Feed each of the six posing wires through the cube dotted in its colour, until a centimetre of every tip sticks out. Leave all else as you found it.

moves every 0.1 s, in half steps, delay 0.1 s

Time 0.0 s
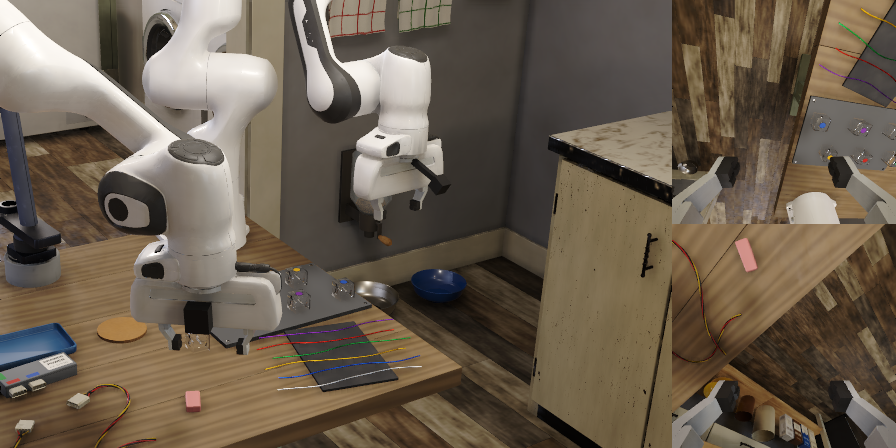C523 R466690586505600504599496486080e362592626 L537693718500600491428494431080e467571782

hold
R498500502502502500500
R494500508502506500500
R488498516506512498500
R482498526510518498500
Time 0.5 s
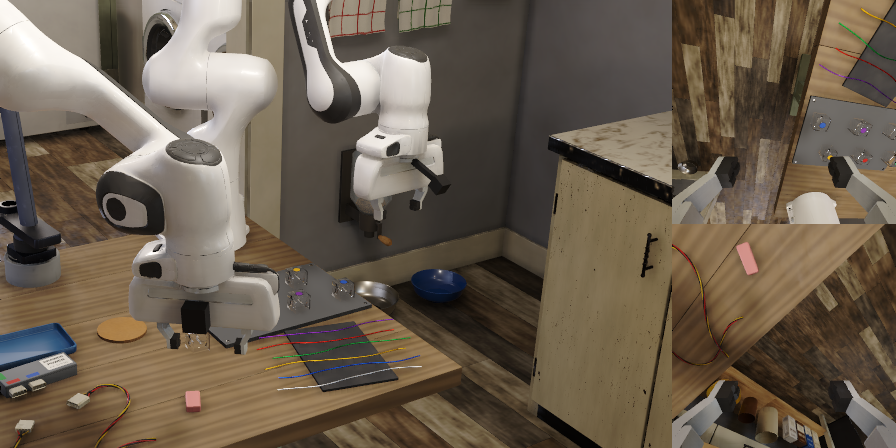C523 R465690587505600505598496482080e361591626 L537693717500600491428494431080e467571783

R474498532512524498500
R469498540514528496500
R467496542516530496500
R467498544516530494500
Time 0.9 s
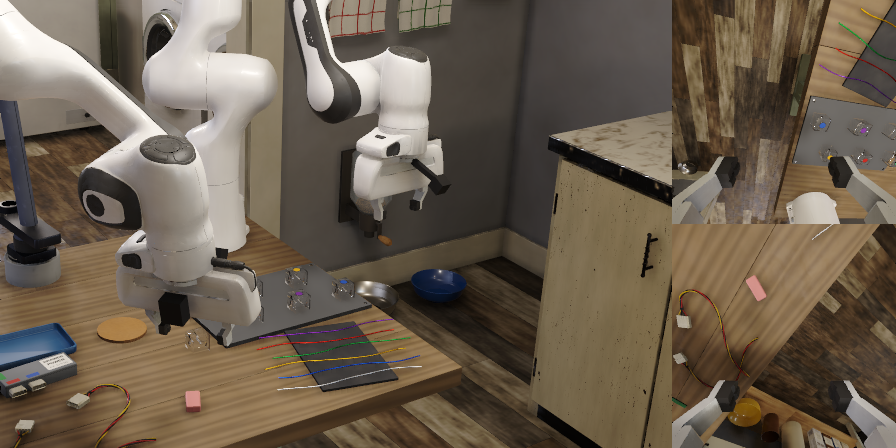C523 R458690596511598515592496460080e355585630 L537693717500600491428494431080e467571782

R467498544516530492500
R465498542516532494500
R465496542514532492500
R467496544514530490500
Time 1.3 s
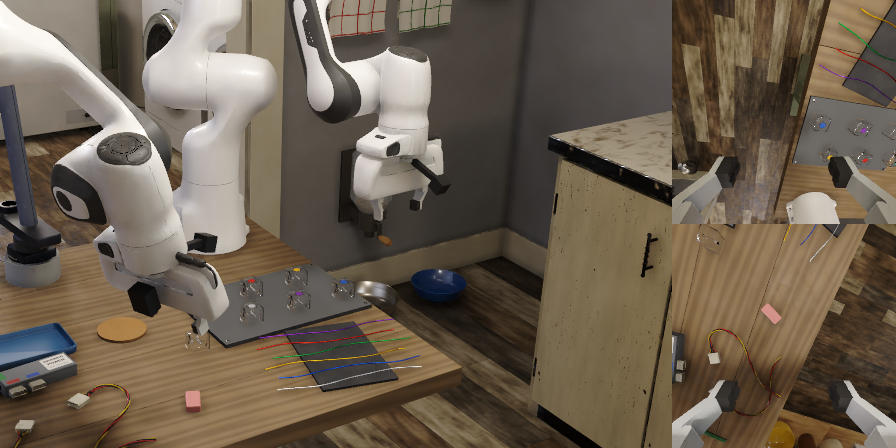C523 R451689605520596521580497441080e349581633 L537693717500600491428494431080e467571782

R467498542514530490500
R465498542512530490500
R465498542512530490500
R465498542512530488500
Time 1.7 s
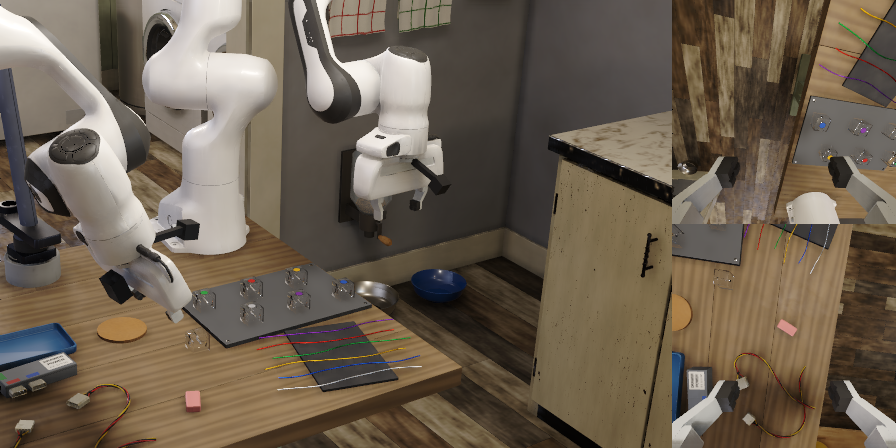C523 R444688614534591524563497423080e342575639 L537693717500600491428494431080e467571782

R465498544510530488500
R467498544508530488500
R467498542508532486500
R465500542508532486500
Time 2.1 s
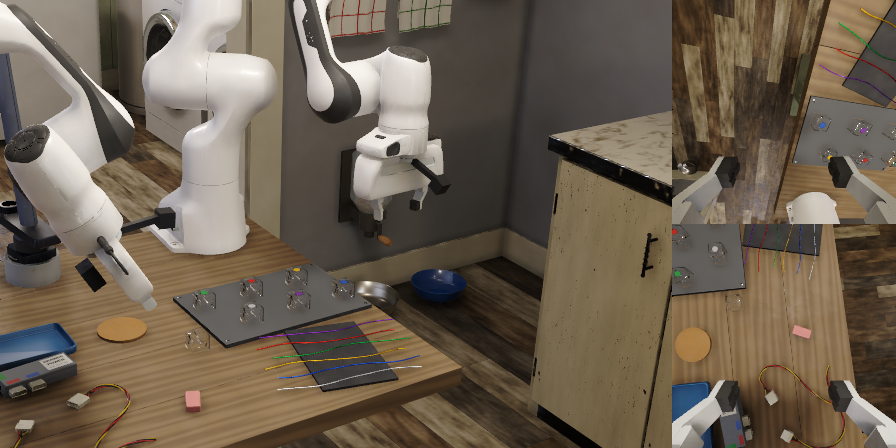C523 R436688623548585520542498409080e335572646 L537693717500600491428494431080e467571782

R465500542506530486500
R467500540504528486500
R471498538504526488500
R473500538504526488500
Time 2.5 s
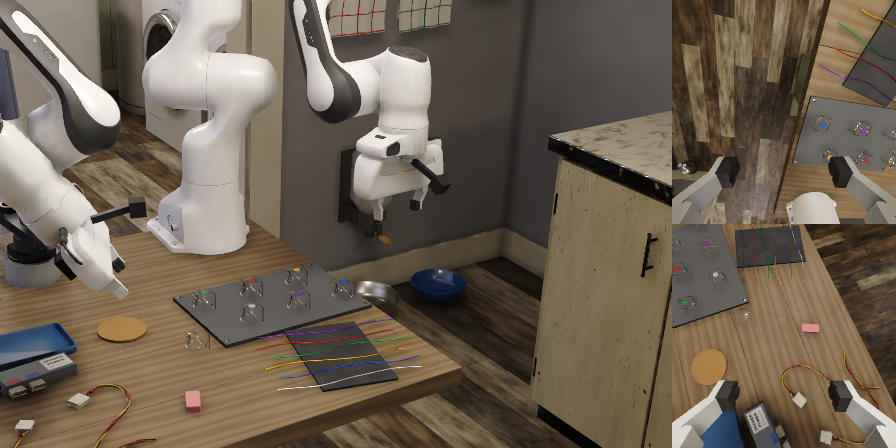C523 R428688632562578510519498402080e330570653 L537693717500600491428494431080e467571782

R474500536504524488500
R478502530504520490500
R484502524504516492500e486498522
R488500524502514492500e484500534
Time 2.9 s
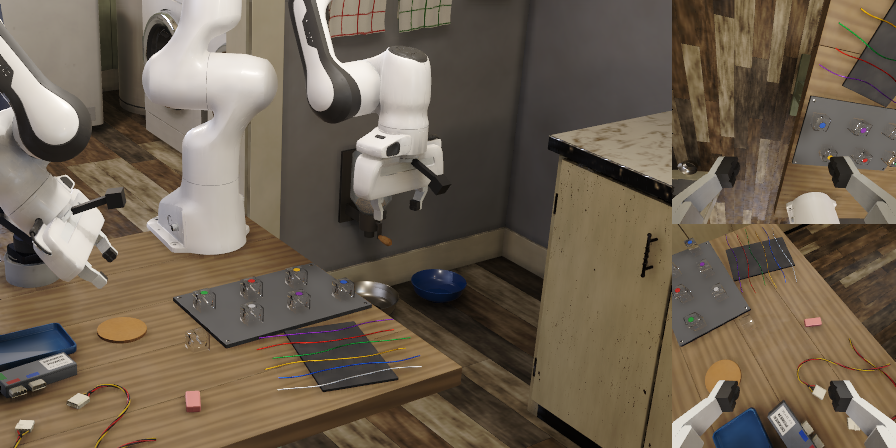C523 R422687639569572499500499400080e325569657 L537693718500600491428494431080e467571782

R488496524502514490500e479504558
R486496524502514490500e473512600
R482498524500516492500e470528630
R480502522498516494500e470540628
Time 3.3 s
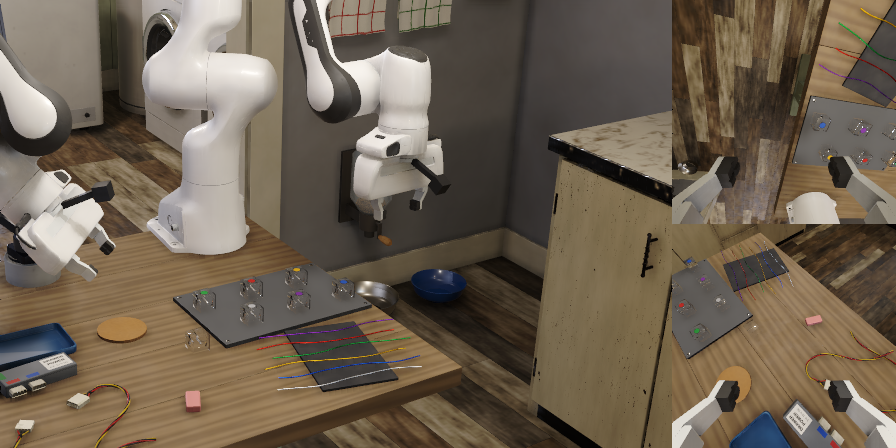C523 R419687644574567491488500401080e321570671 L537693718500600491428494431080e467571783

R486502516498512496500e473540600
R490500510498506496500e479530564
R496498504498502498500e488514528
Re498504506
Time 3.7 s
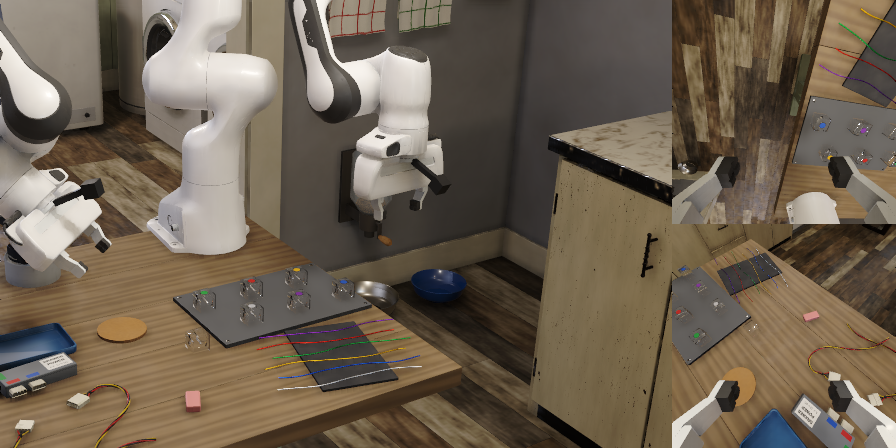C523 R416687647575564485480500402080e315578693 L537693717500600491428494431080e467571782

hold
hold
hold
R500500500 L500502496498496498460
L498506492498492496460
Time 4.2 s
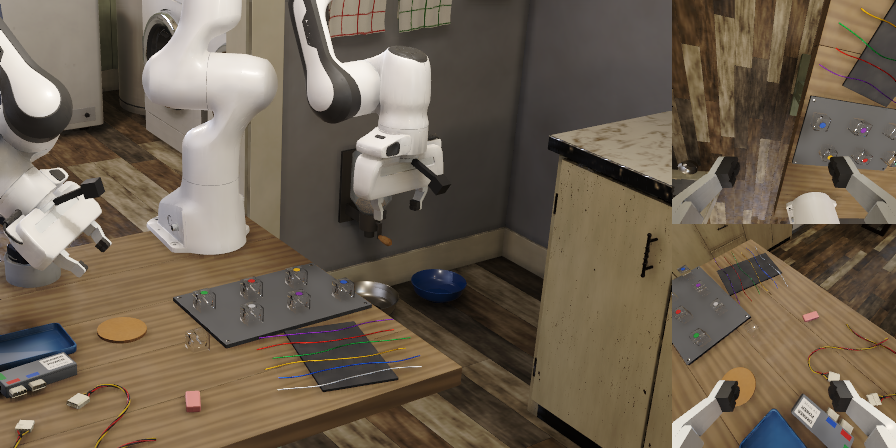C523 R416687647575564485480500402080e315579694 L537693717500600491428494431080e467571783

L494514486496486494460
L494518478494480492460
L492524472492474490460
L492528466490470486466
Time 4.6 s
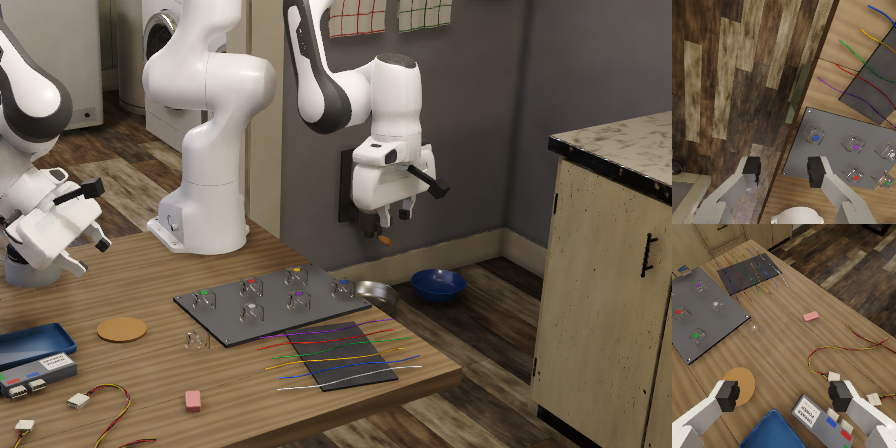C523 R416687647575564485480500402080e315579694 L536696713507599488437494422039e467571777

L490528466492468484500
L490526466492468484500
L490526466494468484500
L490526466496470484500
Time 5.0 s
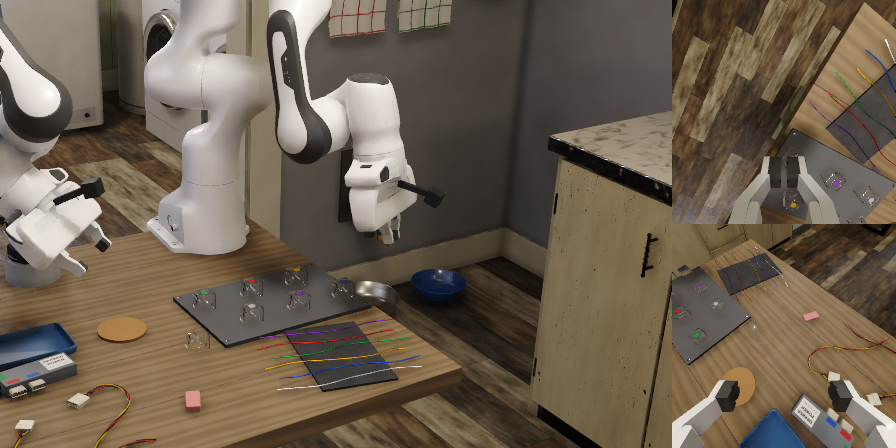C523 R416687647575564485480500402080e315579694 L534702706521597485458495409005e464571759

L490528466496470484500
L490528466498468482500
L488528466500468482500
L488526466500470482500
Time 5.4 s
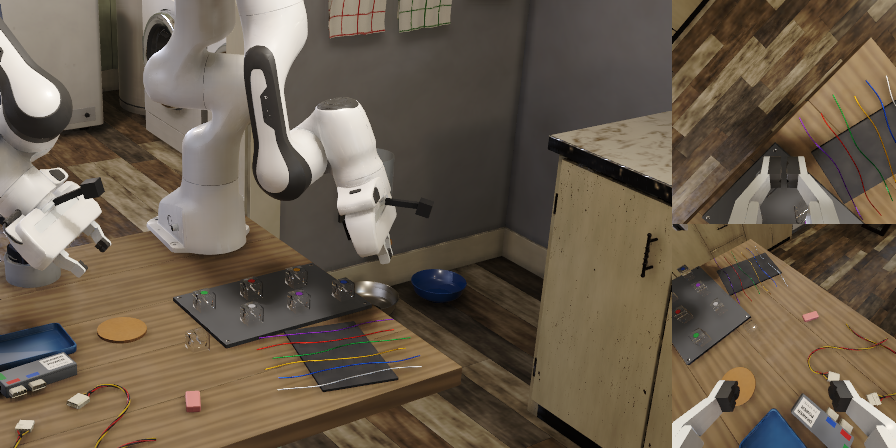C523 R416687647575564485480500402080e315579694 L532708698536593490482496402005e458576738

L490526466500470482500
L488526466502470482500
L488526466504470482500
L488526464504470482500
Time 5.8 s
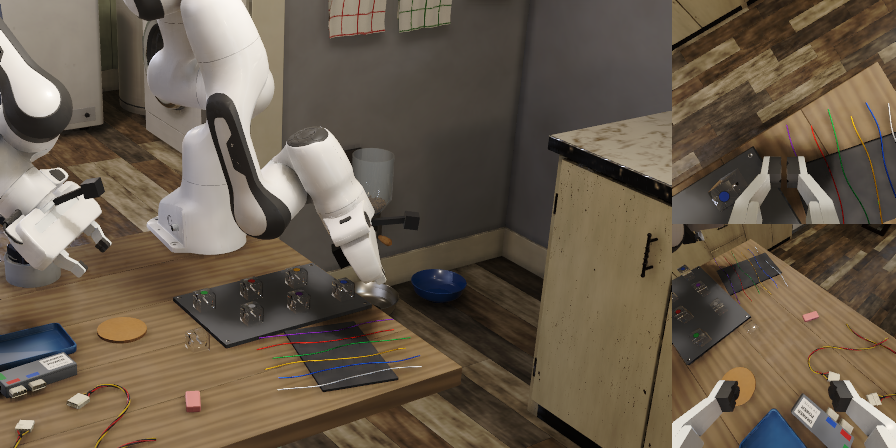C523 R416687647575564485480500402080e315579694 L530714691549587501506498400005e443588718

L488526464504470484500
L488524464506470484500
L488526464506470484500
L488528466506472484500
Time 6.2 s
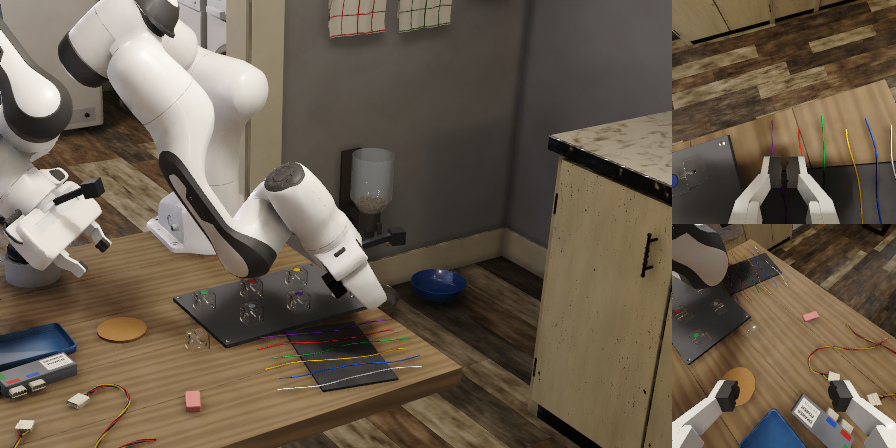C523 R416687647575564485480500402080e315579694 L528720683557580517530499405005e417611706

L490528474508476486500
L490526478506482490500e466574498
L494520484504488494500
L496514490502494498500
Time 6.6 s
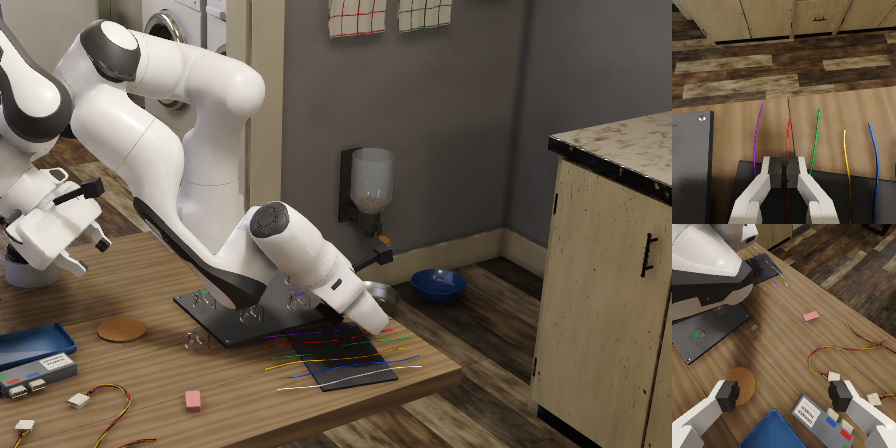C523 R416687647575564485480500402080e315579694 L525726677560574531547500412005e404632704

hold
L500502500500500500500
hold
hold
hold
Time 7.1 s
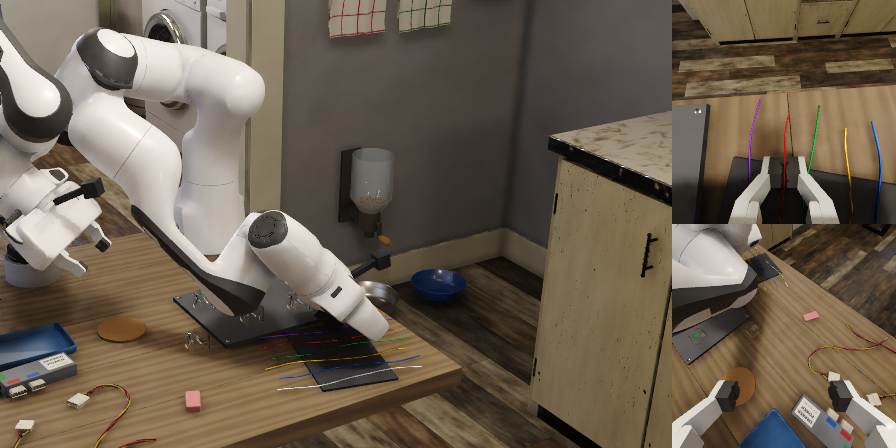C523 R416687647575564485480500402080e315579694 L525727676560573533549500413005e403635704

L504504500
L508510502
L508516504
L506520502
L502514502
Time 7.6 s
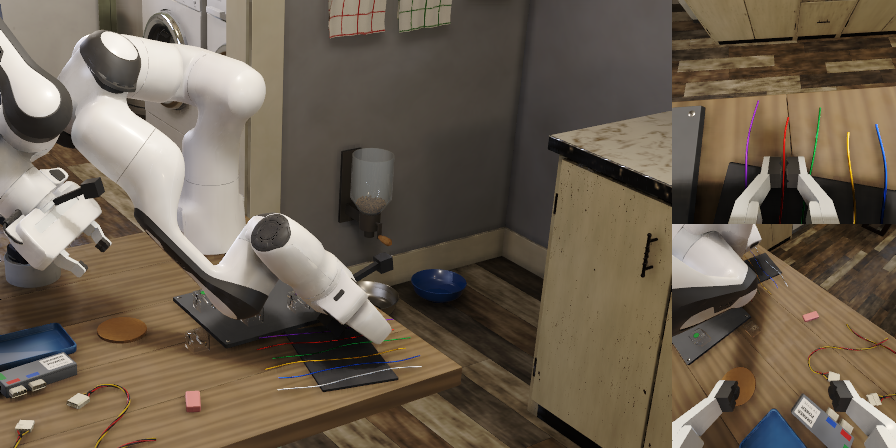C523 R416687647575564485480500402080e315579694 L527729677560573533549500413005e405636703

L502508502
hold
L500502500500500500497
L500500500
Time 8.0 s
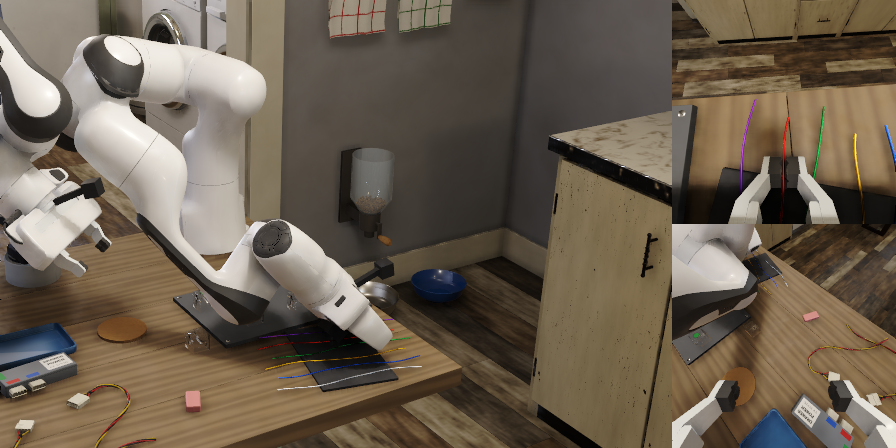C523 R416687647575564485480500402080e315579694 L527731677560573533549500413005e406637702

hold
hold
L502498500
L502490500
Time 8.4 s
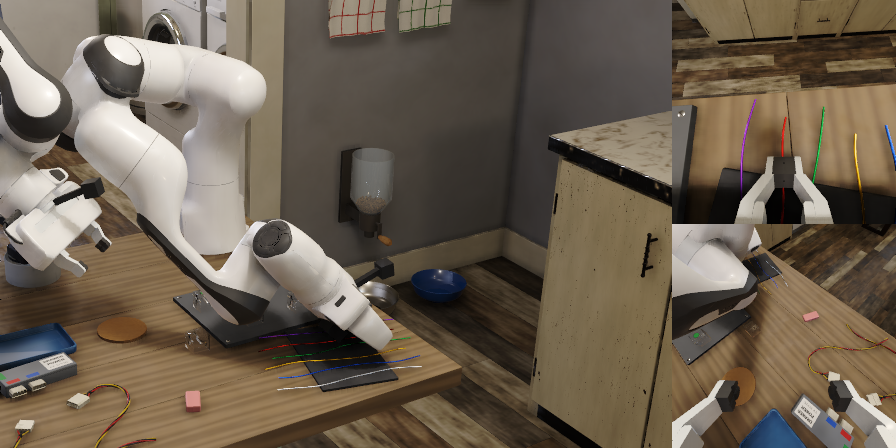C523 R416687647575564485480500402080e315579694 L527731677560573533548500413000e406637702

L500480500
L498466500e488486510
L500458500e486482514
L500462500
